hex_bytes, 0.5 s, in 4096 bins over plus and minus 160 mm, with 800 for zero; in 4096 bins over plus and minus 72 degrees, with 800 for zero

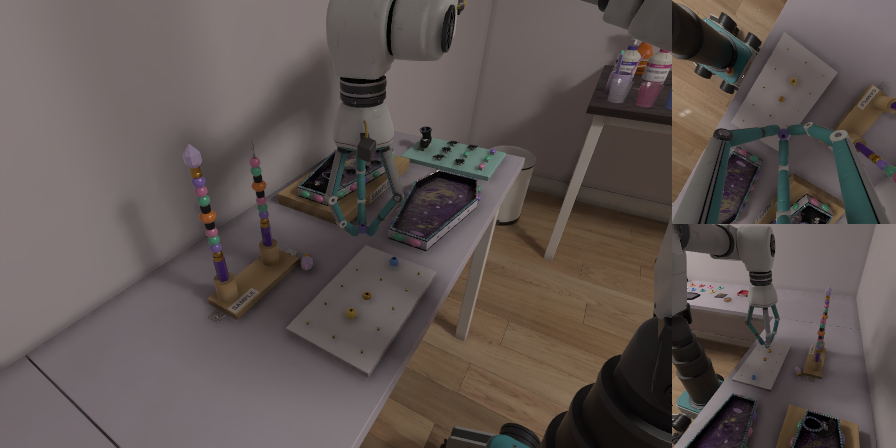R 32 361 509, 1 100 0, -87 0 50, 13, tips 0 -14 200, 10 6 200, -12 6 200. Camera 492, -2 57 82, 100 3 0

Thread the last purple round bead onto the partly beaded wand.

8C3C384287F5801800FFD8008008008008008007F480E802
